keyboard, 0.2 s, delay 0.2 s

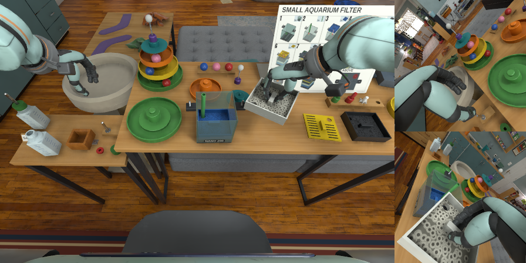R 202 354 346, 1 100 0, -84 0 54, 7, tips 13 28 104, 19 48 105, 6 48 105. L -271 314 347, 0 100 0, -5 0 -100, 34, tips 12 -16 104, 20 -63 106, 5 -63 106. Base. Head 0 54. Camera 543, 0 83 55, 100 0 0

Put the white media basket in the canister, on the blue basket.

R> a23 r8 w2 e13 x7 L> x1
